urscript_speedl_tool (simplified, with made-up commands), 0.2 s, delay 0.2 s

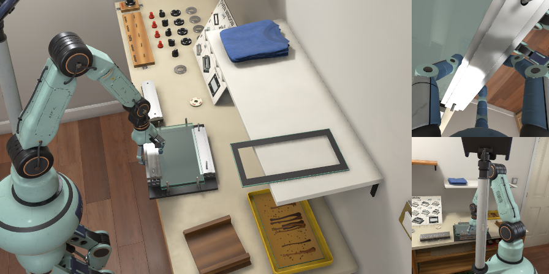R -258 1422 1250, 7 100 1, -98 7 -16, 71, tips 0 -40 149, 38 26 148, -36 26 148. Base. Camera 1491, -2 73 68, 100 3 0

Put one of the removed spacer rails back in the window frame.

speedl(in_tool([0.000, 0.001, 0.002, 0.00, 0.00, 0.00]), a=5)
rq_move(154)
set_thumb([0.000, -0.053, 0.012])
set_index([0.007, 0.032, 0.003])
set_middle([-0.008, 0.034, 0.003])
set_base([0.000, 0.000, 0.00])
